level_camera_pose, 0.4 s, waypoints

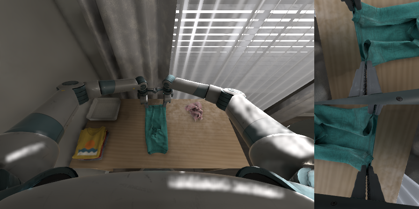R 60 716 500, -6 100 1, -4 -1 100, 5. L -84 716 490, 7 100 2, 4 2 -100, 4. Base. Head 0 54. Camera 1590, 0 82 58, 100 0 0
R515679375494600501496499600005 L479679372507600502504502400004 B500500500 E500500

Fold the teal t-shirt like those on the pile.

R515669362494600501496498600002 L479669357507600503504503400002 B500500499 E497500
